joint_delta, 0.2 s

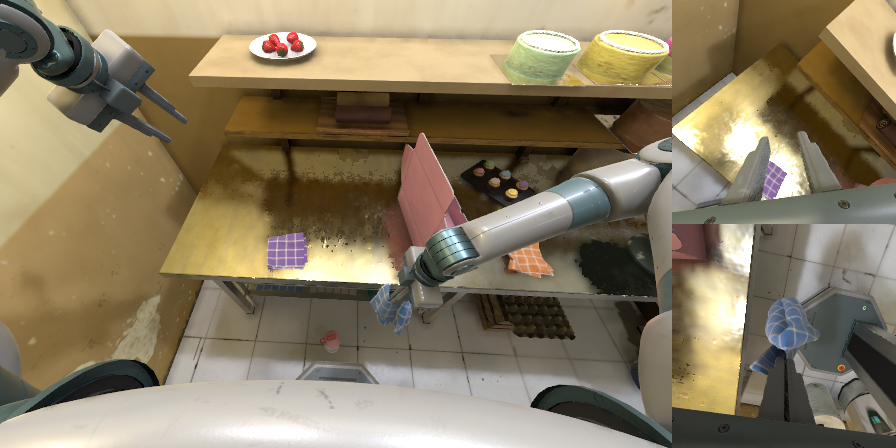R joints 85 40 -126 139 53 -59 16, 352 -144 120, -1 18 -98, -100 -5 0, 2. L joints 71 64 -41 131 -106 104 109, 561 361 470, 54 1 -84, 67 -60 43, 40. Torso joints 867. Base. Head 3 54. Camera 128 4 761, 58 3 -81, 5 -100 0

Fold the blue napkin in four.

R489603502507504503400498 L500500500500499500500500 B500500500
